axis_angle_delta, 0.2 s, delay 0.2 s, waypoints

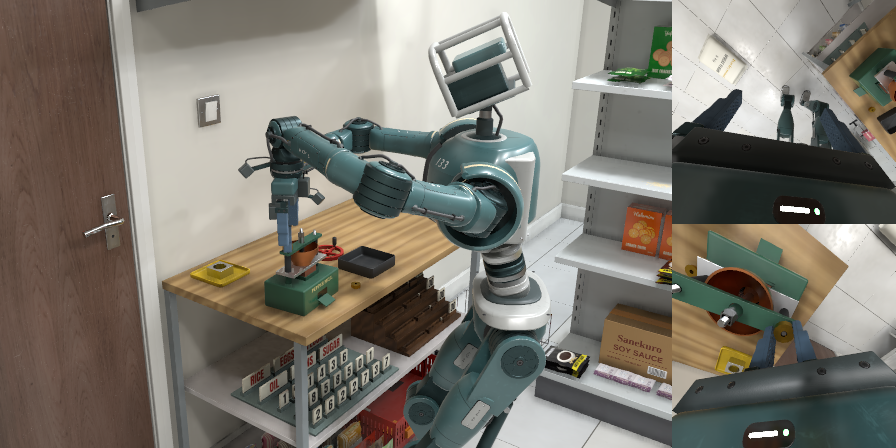R 506 -81 184, 0 0 -100, -21 98 0, 25. L 442 237 353, 0 0 -100, 0 -100 0, 110. Base. Camera 181 1635 904, 11 -93 -35, -99 -11 0

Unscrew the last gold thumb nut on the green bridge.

right position: 0.0 0.0 -0.1; rotation: 0.00 0.00 1.00 34.2; gripper: 0.0
left position: 0.0 0.0 0.1
base: 0.0 0.0 0.0
